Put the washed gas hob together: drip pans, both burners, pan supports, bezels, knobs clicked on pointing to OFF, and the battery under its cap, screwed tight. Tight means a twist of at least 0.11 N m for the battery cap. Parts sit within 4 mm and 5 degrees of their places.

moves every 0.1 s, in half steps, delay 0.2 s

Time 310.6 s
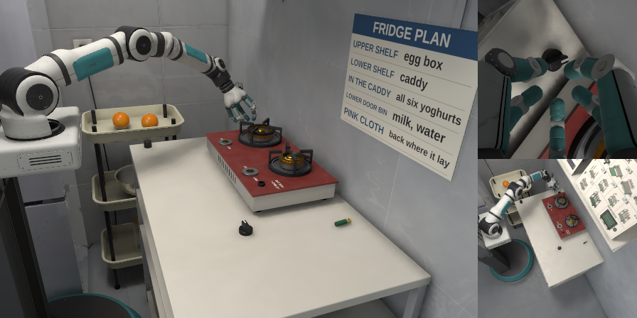C525 R513629639556583497520482404039t500469646i525492646m515521646r485521646l475492646e418543565

R500498496t500502499i498501499m499498499r502498499l503501499
R507506496t500502500i502499501m501502501r499501501l498499501
R511520495m501502501l498499501
R517530494502500499500
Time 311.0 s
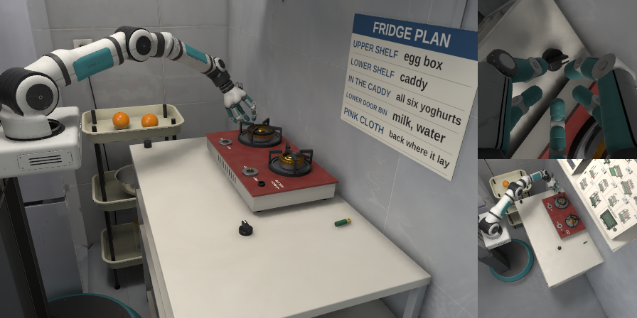C525 R513629639556583497520482404036t500471646i523492645m515520645r486520645l477493645e418544565

R520534494
R518528496r499501500
R516524495
R514518496
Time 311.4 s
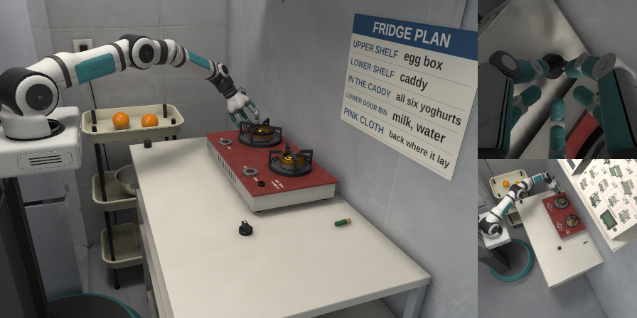C525 R517637639556582497520483404039t500472647i526491646m516522646r484522647l474491647e421553565

R511516495
R510514496
R508512497
hold
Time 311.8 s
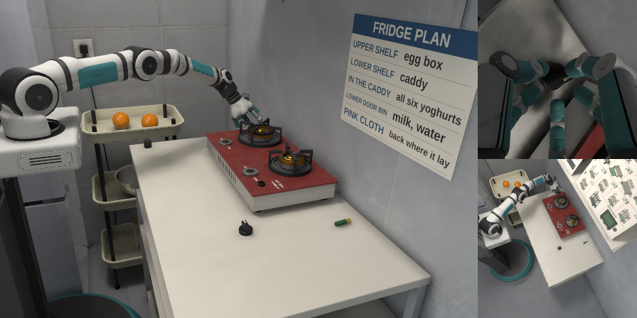C525 R520641638557582497520483404040t500472647i526491646m516522646r484523647l474491647e422561565

R500500496
R498496497t500502500i499500500m499499500r501498500l501500500
Rt500505500i496502500m497496500r503496500l504502500
Rt500505500r503496500l505502500
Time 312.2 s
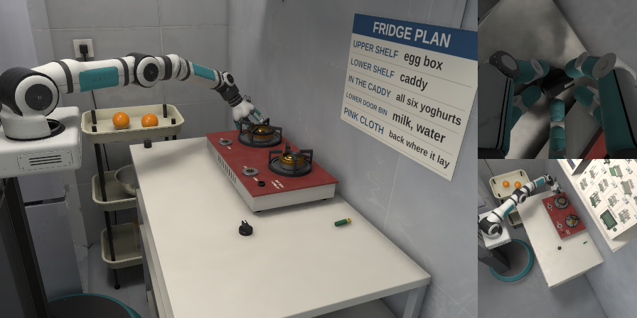C525 R521643639557582497520483404040t500472647i526491646m516522646r484523647l474491647e422563565

Rt500505500i496502500m497496500r503495500l505502500
Rt500505500i495501500m497496500r504495500l505501500
Rt500505500i495501500m497496500r504495500l505501500
Rt500505500i495501500m500499500r504495500l505502500
